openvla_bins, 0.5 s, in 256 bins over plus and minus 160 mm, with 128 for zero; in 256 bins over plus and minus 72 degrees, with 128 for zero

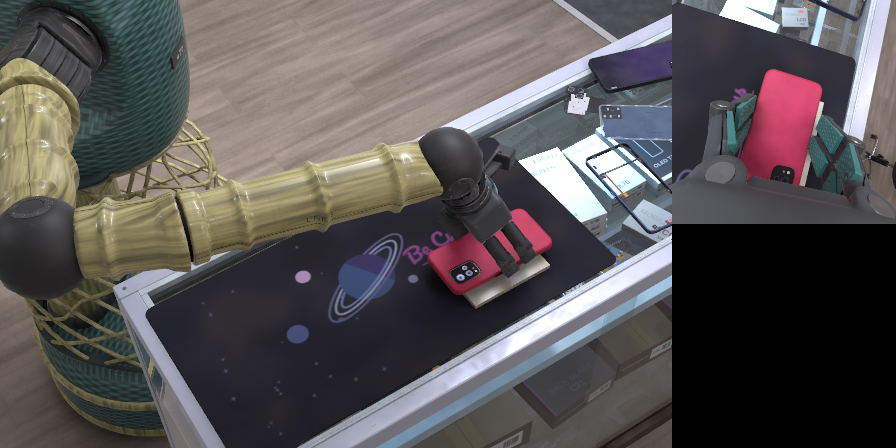R 224 20 1462, 39 40 83, 50 66 -56, 78. Camera 2146, -6 -64 -77

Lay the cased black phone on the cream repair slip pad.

131 133 126 128 128 127 157
